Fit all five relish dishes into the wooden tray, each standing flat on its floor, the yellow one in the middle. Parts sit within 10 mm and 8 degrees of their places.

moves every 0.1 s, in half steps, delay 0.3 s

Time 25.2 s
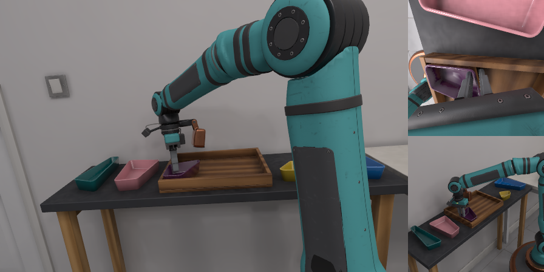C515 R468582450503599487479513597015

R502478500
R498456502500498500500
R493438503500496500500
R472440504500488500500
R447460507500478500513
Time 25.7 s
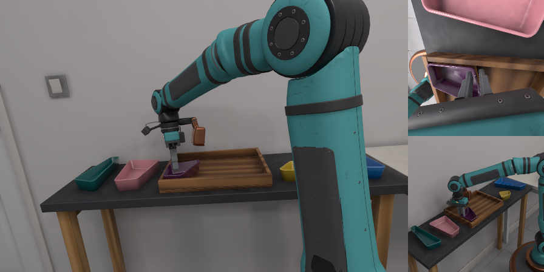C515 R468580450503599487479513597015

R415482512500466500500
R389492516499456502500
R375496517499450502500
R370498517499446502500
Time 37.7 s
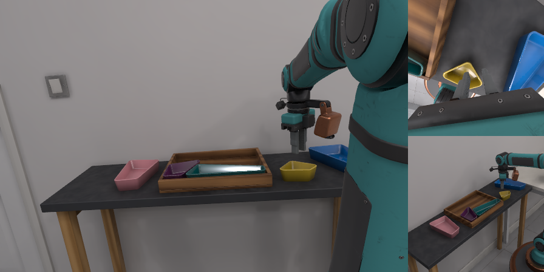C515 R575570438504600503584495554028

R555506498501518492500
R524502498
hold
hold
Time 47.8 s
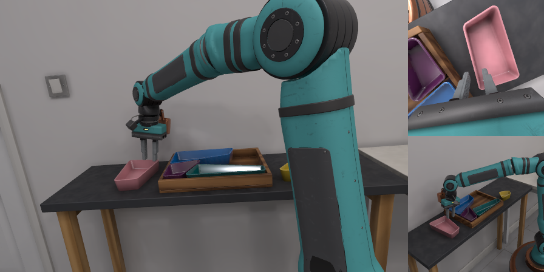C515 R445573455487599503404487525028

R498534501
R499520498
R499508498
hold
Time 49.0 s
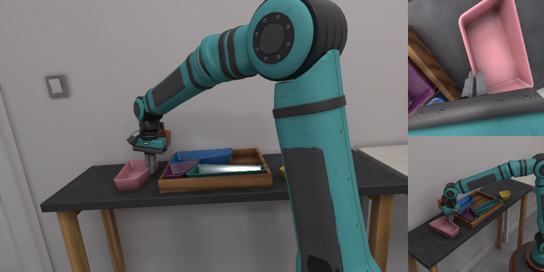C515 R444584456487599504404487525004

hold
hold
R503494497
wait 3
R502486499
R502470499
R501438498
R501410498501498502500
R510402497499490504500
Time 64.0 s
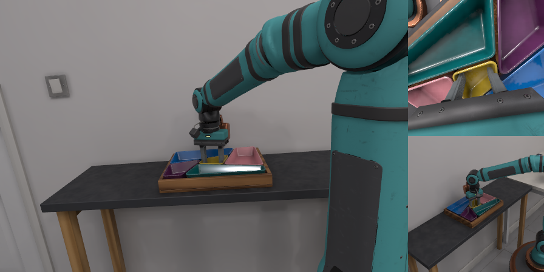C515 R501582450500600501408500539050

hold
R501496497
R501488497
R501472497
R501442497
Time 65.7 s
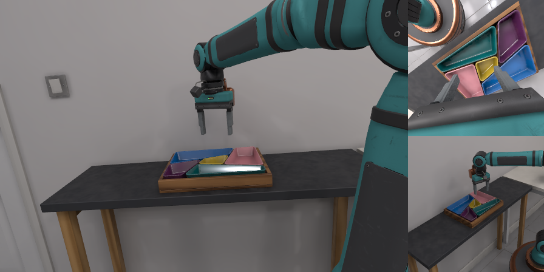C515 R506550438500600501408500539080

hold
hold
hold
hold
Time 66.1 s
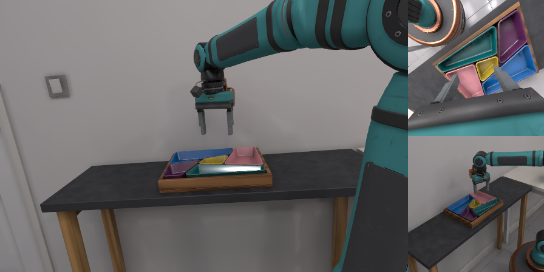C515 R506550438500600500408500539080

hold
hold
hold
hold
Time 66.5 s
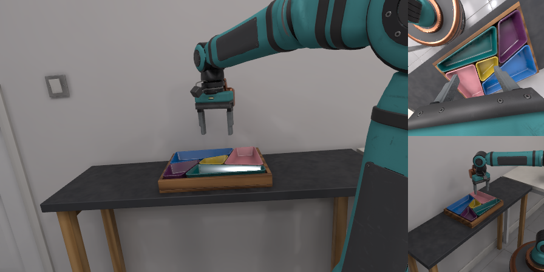C515 R506550438500600500408500539080

done
